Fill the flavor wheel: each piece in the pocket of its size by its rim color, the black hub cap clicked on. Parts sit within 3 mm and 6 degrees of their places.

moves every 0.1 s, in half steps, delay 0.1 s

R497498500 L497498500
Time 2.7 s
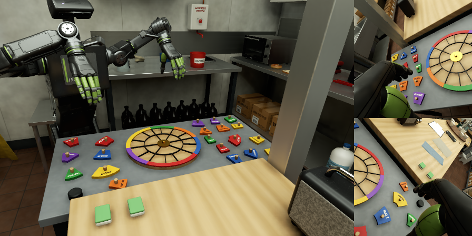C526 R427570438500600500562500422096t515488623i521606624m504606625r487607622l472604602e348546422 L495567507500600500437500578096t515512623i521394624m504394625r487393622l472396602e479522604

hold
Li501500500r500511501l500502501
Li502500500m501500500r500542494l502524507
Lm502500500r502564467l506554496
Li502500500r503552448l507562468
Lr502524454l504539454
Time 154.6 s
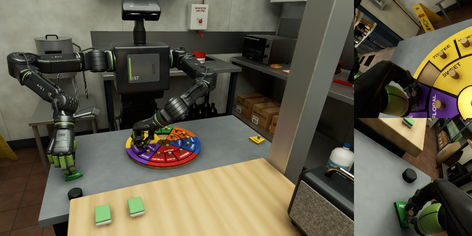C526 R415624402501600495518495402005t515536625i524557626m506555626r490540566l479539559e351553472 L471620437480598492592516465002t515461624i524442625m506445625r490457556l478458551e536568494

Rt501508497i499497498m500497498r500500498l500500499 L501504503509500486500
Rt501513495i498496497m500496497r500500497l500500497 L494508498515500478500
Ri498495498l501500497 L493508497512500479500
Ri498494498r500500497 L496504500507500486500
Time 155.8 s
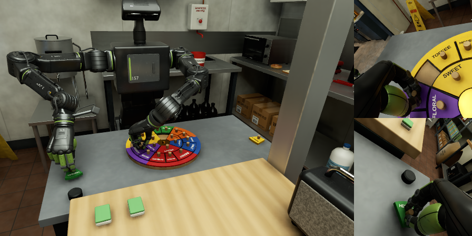C526 R416620403501600495520495402002t515538624i525557626m506553624r490541557l478541552e350551472 L471621436495600502594505466004t516462624i525441626m506444624r490457556l478458551e526565490

R519458518500480500500i498493497r500501499l500501499 L501494503t500509500i500492500m500491501r500501501l500501501
R534458530500466500500 L501486503t500513500i499489499m500487500r500500503l500500503
R545466540500454500500 L501476503i499494499m500489500r500501505l500501503
R551480545500446500500r499501499 L500466504t499506500i499498500m500495500r500501503l501502506
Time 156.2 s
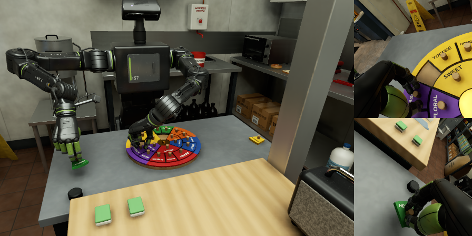C526 R422612408502600495542495410002t515538624i524557625m506553624r490541557l478542551e349550474 L471619436495600501594505466027t516473624i524431625m506432625r490457559l478458553e527566491

R553492546500444500500 L507464505500498500500r500502506l501502503
R555498546500442500500e512492490 L521474508500492500500l500500503
R555500546500442500500 L542488514500482500500m500501500r500501504l500500502
R555498546500444500500 L571496520500470500500t500499500r500500502
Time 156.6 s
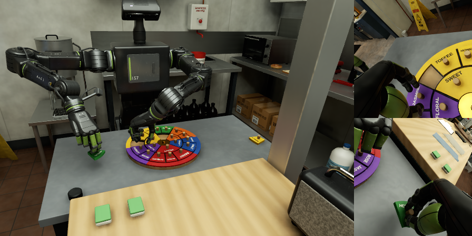C526 R433612417503600496573495432002t515538624i524557625m506553624r490542556l478542551e349549473 L474614437495600501595505470029t515475624i524432626m506431625r490459564l478460557e530563491

R554498548501444498500 L596496528500460500500e614494554
R556496549501442498500i498492498m500498500r500501500 L610498533501454503500r500500501l501500501e618490568
R554496548500442500500 L612498531501452503500e609488579
R553498546500442500500 L612498531500452500500
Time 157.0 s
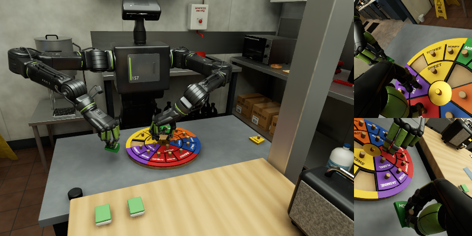C526 R445611427505600498595495468002t515538624i524557626m506554625r490542556l478542551e354549469 L495613443494600500600506501027t515474624i524432626m506432625r490460566l478460559e554562503

R553498546500442500500 L610498531500452500500l500501501
R553498546501444498500 L612498531500450500500e572492587
R554498548501444498500 L613498530501450498500e563488588
R555498548500442500500 L613498530501452498500e549488585
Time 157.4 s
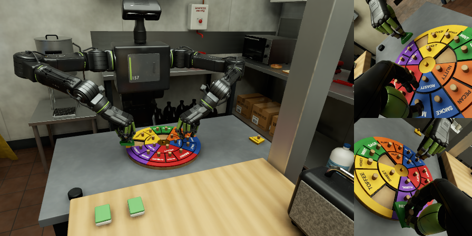C526 R457611436505600501599495510002t515538624i524557626m506554625r490543556l478542551e363551462 L519613449495600498593506537027t515474624i524432626m506432625r490460566l478461560e573560522

R553498546500442500500 L612500531500452500500e542490586
R553498546500444500500e572506467 L612498531500452500500e533492583
R553498546500444500500e577506471 L612498531500452500500e529494577
R553498546500444500500e583510473 L611496529500452500500
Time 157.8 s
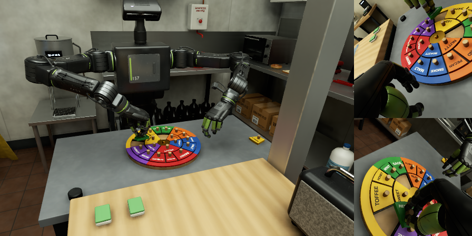C526 R470611447504600503583495556002t515538624i524557626m506554625r490543556l478542551e381553454 L547613456496600496569506572027t515474624i524432626m506432625r490460566l478461560e584557546

R551500545500444500500e585510479 L611498529501452498500
R551498545501444498500i498491496e594508482 L608498530501452498500
R551498545501444498500 L608498530501452498500
R548496544498448499500 L611496529501450498500
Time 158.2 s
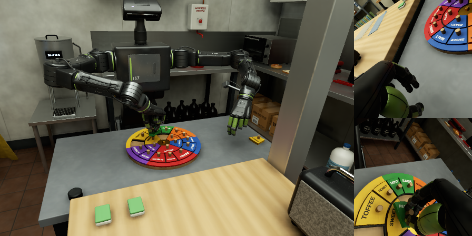C526 R482611457503600505552494585002t515538624i524556625m506554625r490543556l478542551e400555450 L572613462498600495539505592027t515474624i524432626m506432625r490460566l478461560e587557560

R540500536502456501500 L609498528500452500500
R528504523511468500500 L601496527500454500500
R515512512517482500500 L585498523501462498500
R503520503519494501500 L555498514501474498500
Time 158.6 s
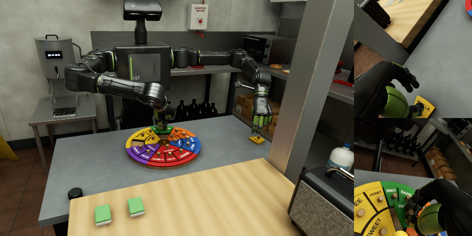C526 R489612463501599510530490595002t515538624i525556625m506554625r490543556l478542551e412558450 L593613468499600495509505599027t515474624i524432626m506432625r490460566l478461560e587557567

R498524499516498502500 L527500508501486498500
R496520499513500500500e514518503 L511500504501494498500
R498512499506500500500 L505498504
R497504501502500501500
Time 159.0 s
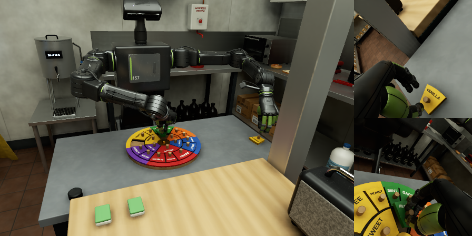C526 R489617463500598522528479594002t515538624i525556625m506554625r490543556l478542551e417564451 L599614469500600495499505600027t515474624i524432626m506432625r490460566l478461560e587557569

hold
R497498501
hold
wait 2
R496498500 L494496500
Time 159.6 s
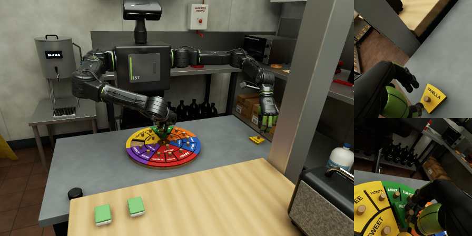C526 R489618463500598522528479594002t515538624i525556625m506554625r490543556l478542551e417564451 L600614469500600495499505600027t515474624i524432626m506432625r490460566l478461560e587557569

R494498500 L492496499
hold
hold
hold
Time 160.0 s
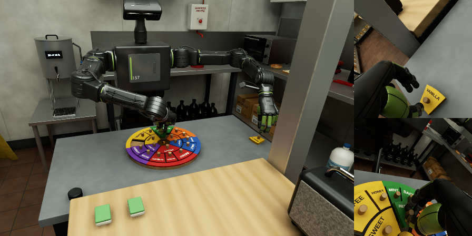C526 R489618463500598522528479594002t515538624i525556625m506554625r490543556l478542551e417564451 L599614469500600495499505600027t515474624i524432626m506432625r490460566l478461560e587557569

R502500501503510499500 L496514500t500496500i500506500m500504500
R504500501504518500500 L493532502
R500502500502518501500 L493538502500498500500t500496500i500506499m500504500
R500504500500512500500t503510497i497491497 L493534502t500496500i500506499m500504500
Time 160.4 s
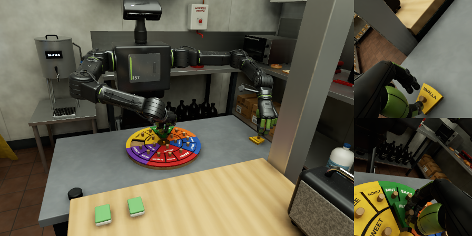C526 R490618463502597524537477590002t515538624i525556625m506554625r490543556l478542551e414565450 L598620469500600495499505600019t515471624i524437625m506436625r490460566l478461560e587559569

R499506502 L495522502i500505500m500504500
R499506502 L497512501t500497500m500504500
R498504499 Lt500497500i500504500m500504500
R498502495 L497500501t500496500i500505500m500504500
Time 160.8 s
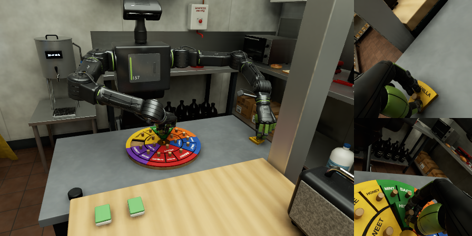C526 R490620462502597524539477589002t515538624i524557626m506553625r490543556l478542551e414566450 L598623469500600495498505600012t515468624i524442625m506440625r490460566l478461560e587560568

R498500493 Lt500496500i500505500m500504500
R498498493498500499500 Lt500496500i500505500m500504500
R498502499486500497500 L497496501t500499500i500501500m501500500
R497506507475500497500t502508497i498492497m501499499e482476497 Lt500495498i499502498m500502498r500500499l501499499
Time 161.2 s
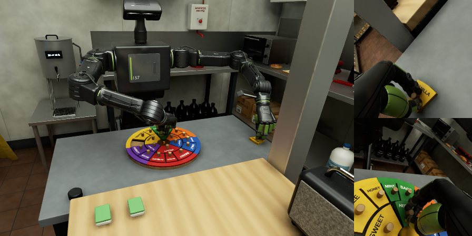C526 R490620461503598520539480590002t515538624i524557626m506554625r490543556l478542551e413566450 L598624469500600495498505600005t515465625i524447626m506443626r490460566l478461560e587560568

R496508509475502497500t502509497e484474496 Lt501490497i499503498m500504498r500500497l501500497
R497508507482502497500m500498499 Lt501489496i499504498m499505497e501496496
Li499505499m500505498r500500497l501500497
Ri498491496 Lm500506498r500500497l501499497
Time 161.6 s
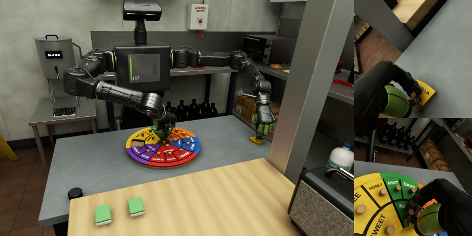C526 R490621462505600507539492592003t515538624i524557626m506554625r490543556l478542551e411562450 L598623469500600495498505600003t515463624i524447625m506443625r490460563l479461557e587560568

hold
Lm500506497r500500497l500500498
Rt501507498i499493498m500499500 L497494501i499504498r500500497l500500498
R497502501t500502500i499498500 L497482501
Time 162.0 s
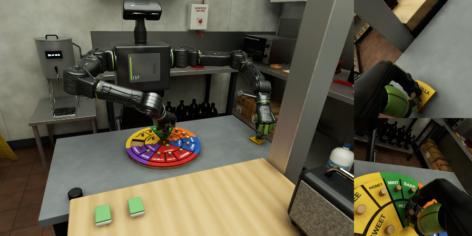C526 R490621462505600507539492592002t515538624i524557625m506554625r490543556l478542551e411561450 L598623469500600495498505600003t516463624i524448625m506443625r490460560l479460554e587559568

R497500501t500499500i500501500m500501500 L496468500r500499497l500499498
Rt500496500i499503500m500503500 L484460498498502499500
R497498501t500495500i500505500m500506500 L465458497500504500500
R497490503t500481500i500516499m500519500r500499502l500499501 L434458492500506500500
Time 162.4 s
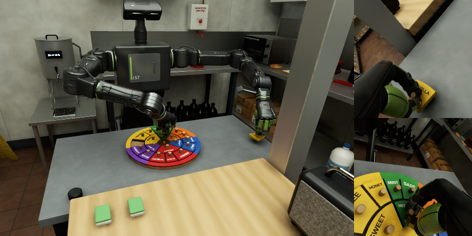C526 R490621462504600507539492592008t515536624i524561626m506557625r490543556l478542551e411561450 L595616469500600495500505600003t516463624i524448625m506443625r490459557l479459552e587558569

R497480503t500468499i500525499m500528500r500498506l501497503 L407464486500510500500r500499499l500499499
R497468501t500476500i500520500m500522500r500499504l501498505 L388478486500512500500e499488480
R496462499t500489500i500510500r500499503l501499503 L382490485500512500500e499486470
R489470489500506500500r500500502l500500502 L382496485500512500500i499503499r499499499
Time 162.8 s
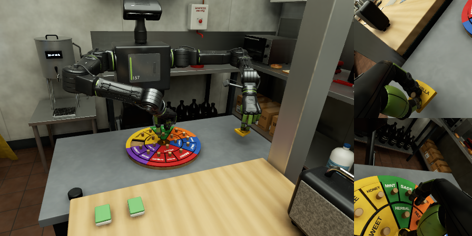C526 R490617462505600507539492592059t515509624i524583626m506582625r490541561l479539555e410559450 L575612466500600495506505600003t516463624i524448625m506443625r490458556l478459551e587556567

R478482474499514502500t500502500l500500502 L382498484500512500500
R461490449499526502500r500500502 L380498483500512500500
R446496428500536500500r500500502 L380498485500512500500e491490439
R436498414500542500500r500500502l501500502 L380498485500512500500e487490431
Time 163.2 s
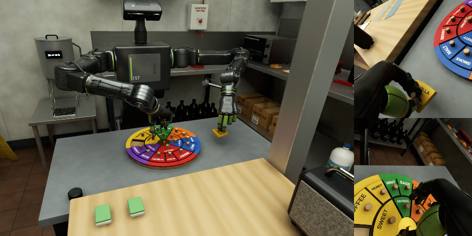C526 R484613454505600506552492585058t515510624i524583625m506583625r490541563l478539557e404557450 L550612462499600495516505599003t516463624i524447625m506443625r490458556l478458551e587554558

R431498410500546500500r500500502 L382496485500512500500e481490425
R432498408499548502500 L382498485499512502500e476494421
R434500409499546502500r500499501l500500501 L383500486499512502500e471496419
R435496407499546502500r500499501 L384496484500512500500
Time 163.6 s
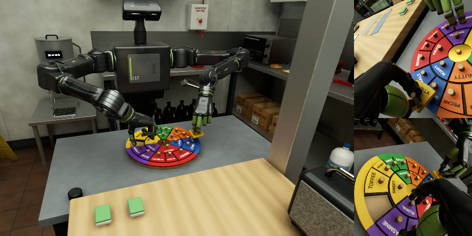C526 R470613434506600505578493562058t515510624i524583625m506583625r490541565l479539559e389557451 L524612458499600495525505597003t516463624i524447625m506443625r490458556l478458551e583552542

R432498408499548502500e462500509 L384496484500512500500
R432496408499548502500e469494510 L384498484500512500500
R434496409499546502500e478494509 L384498484500512500500
R436496410497546501500 L383498486500512500500
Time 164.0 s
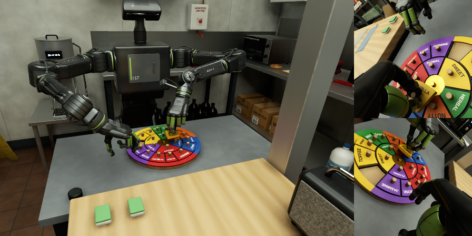C526 R455613413506600503595493530058t515510624i524583625m506583625r490540566l479539560e380557454 L498611454499600495533505594003t516463624i524447625m506443625r490458556l478458551e573551523

R436496410497546501500 L385498487499512502500
R434494409497546501500 L390498486497510501500e424502431
R435494411499546502500 L402500487497510501500
R440492415499546502500 L431502491497508507500
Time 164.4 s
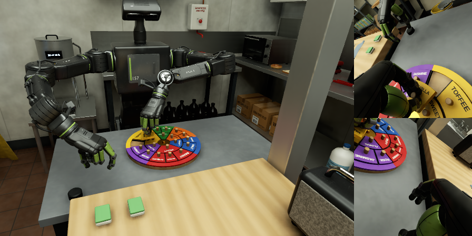C526 R440613392506600500600494496058t515511624i524583625m506583625r490540566l479539560e377557455 L473612450498600495541505591003t516463624i524447625m506443625r490458556l478458551e557552506

R448492423497540501500e524502492 L460506498498504516500
R465494446497528501500e524498494 L487514501499502521500
R483496472497516501500 L501520503497500520500
R492496488497508501500 L505520504498500516500
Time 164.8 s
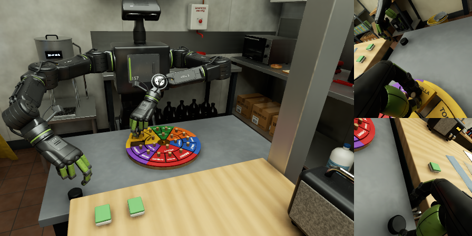C526 R429612378505600499595495470058t515510624i524583625m506583625r490540566l479539560e381558453 L465614449487599495543511590003t516463624i524447625m506443625r490458556l478458551e552557502

R495496496500504500500 L503514503498500510500
hold
R501498503
hold
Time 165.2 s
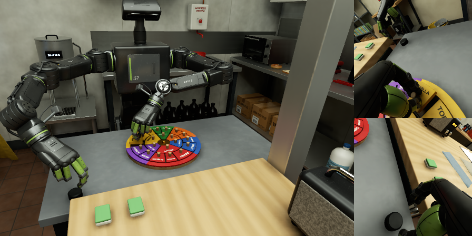C526 R428612376505600499594495467058t515510624i524583625m506583625r490540566l479539560e382558453 L465617449481598494542514590003t516463624i524447625m506443625r490458556l478458551e555562504

L500498504
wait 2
R502496505 L503498503
R504496506 L505500504
R504496506
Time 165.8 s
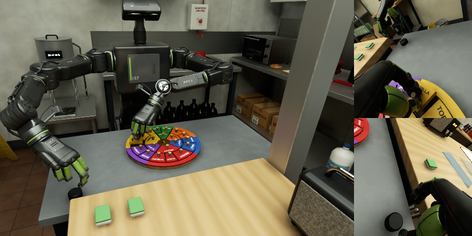C526 R429612376505600499594495467058t515511624i524583625m506583625r490540566l479539560e382558453 L465617449481598494542514590003t516463624i524447625m506443625r490458556l478458551e555562504

hold
hold
R497520507500500504500t500503500i500498500m500498500 L499500502497498501500
R496546509502500507500t500505500i500495500m500495500 L497504501495496502500t500493498i499503499m499505498r500499500
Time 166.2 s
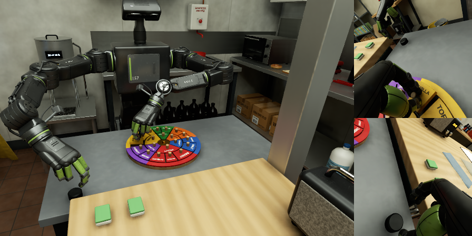C526 R429613376505600499594495467058t515511624i524583625m506583625r490540566l479539560e382558453 L466617449481598493542514590003t516463624i524447625m506443625r490458556l478458551e556563504

R498556510502500507500t500505500 L497508501i499502499
R502550507500500504500t500505500i500495500m500495500 L501508503t499494498
R500534506t500504500i500495500m500495500 L505506504m500505498
R500516504t500504500i500495500m500495500 L509502504
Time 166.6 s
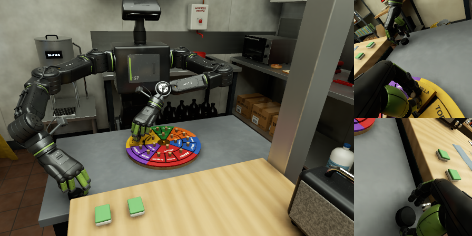C526 R428625378501600500595499467046t515516624i524578625m506578625r490540566l479539560e382562453 L465619449480598491540516590003t515463624i524447625m506443625r490457556l478458551e555565504

Rt500504500i500495500m500495500 L511498504t500495499
R500498504i500495500m500495500 L511498504501500498500
Rt500504500i500495500m500495500 L504502501500500487500i500501500m500504498
Ri500495500m500495500 L496506500501500475500e462468471
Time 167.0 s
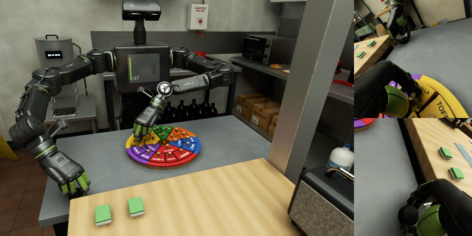C526 R428626378501600500595499467036t516520624i524571626m506571625r490540566l479539560e382564453 L467620449483598491541515590003t515463624i524447625m506443625r490457556l478458551e556564504

R501498503t499499500i500494500m500501500 L493506502503498475500r500500501l500500501
Rt500504499i499498499m500498499 L495504502502498484500i499503499m500506498
Rt500509499i499498499m500497499r500500497l501500498 L497502501501500492500
Rt501509499
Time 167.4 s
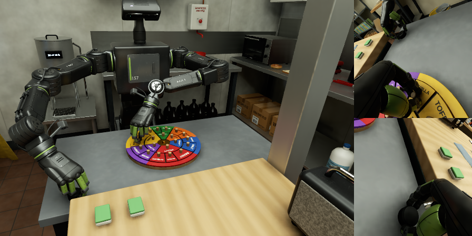C526 R428626378501600500594499467035t515519624i524569625m506570625r490540566l479539560e383564453 L466621449496600493542508590003t515463624i524447625m506443625r490457557l478458552e550560500

Rt501506500r500500497l501500497
Rt501505499r500500497l500500497
R501496503 Lt499496499i500502499m500504498
R501484503t500506499r500501498l500501498 Lt500499500i500501500m500501500
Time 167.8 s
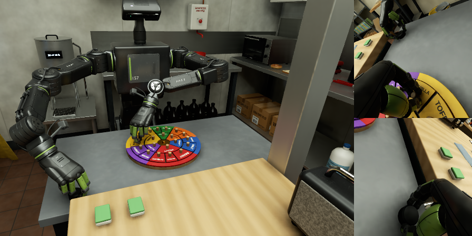C526 R428626378501600500595499467035t516520624i524570625m506570625r490540561l479539556e383564453 L466621449497600493542508590003t515463624i524447625m506443625r490457557l478458552e549559500

R500468504r500501498 Lt500501500i500499500m500499500
R507458511500502500500l500501499 L501498503t500503500i500496500m500497500
R518456522500504500500r500501498l500501499e480466507 L501496503t500506500i500494500m500495500e501502498
R531456537500508500500i500497500 L501488503t499513500i500484500m500488500r500500502l500500501e501496498
